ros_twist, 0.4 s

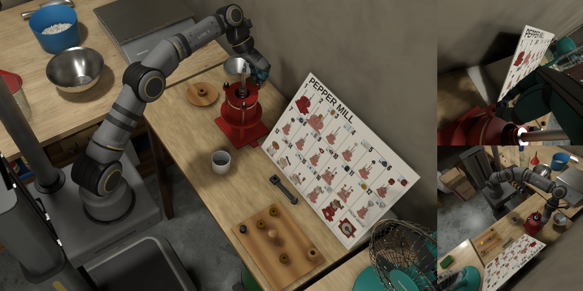R 610 52 202, 1 -3 -100, 30 -95 3, 5, tips 13 25 105, 14 47 106, 5 38 53. Base. Camera -2 -683 1183, 31 49 -81, 84 -54 0

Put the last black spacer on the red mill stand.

twist: {linear: {x: -0.001, y: 0.001, z: -0.034}, angular: {x: 0.00, y: 0.00, z: 0.00}}
gripper: {position: 0.000}
thumb: {thumb_x: 0.000, thumb_y: 0.000, thumb_z: 0.000}
index: {index_x: 0.000, index_y: 0.000, index_z: 0.000}
middle: {middle_x: 0.000, middle_y: 0.000, middle_z: 0.000}
cmd_vel: {linear: {x: 0.000, y: 0.000}, angular: {z: 0.000}}
